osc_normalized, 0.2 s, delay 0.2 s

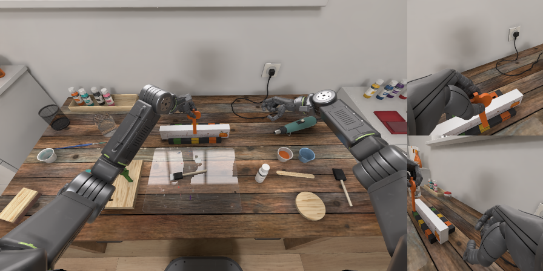R 642 -245 922, -10 59 -80, 88 43 21, 12, tips 15 22 91, 15 57 91, 5 37 62, -8 34 55, -18 33 50. L 614 37 955, -2 -49 -87, -100 -2 3, 5, tips 13 -29 104, 20 -46 105, 6 -45 106, -8 -34 54, -18 -33 49. Base. Head 0 52. Camera 130 -1 1439, 62 0 -79, 0 -100 0

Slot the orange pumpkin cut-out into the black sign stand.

[0.000, 0.000, 0.000, 0.000, 0.000, 0.000, 0.68, 0.000, 0.000, 0.000, 0.000, 0.000, 0.000, 0.000, 0.000, 0.000, 0.000, 0.000, 0.000, 0.000, 0.000, 0.000, 0.138, -0.117, -0.076, 0.002, 0.005, 0.008, 0.94, 0.000, 0.000, 0.000, 0.000, 0.000, 0.000, 0.000, 0.000, 0.000, 0.000, 0.000, 0.000, 0.000, 0.000, 0.000, 0.000, 0.000, 0.000, 0.000, 0.000]
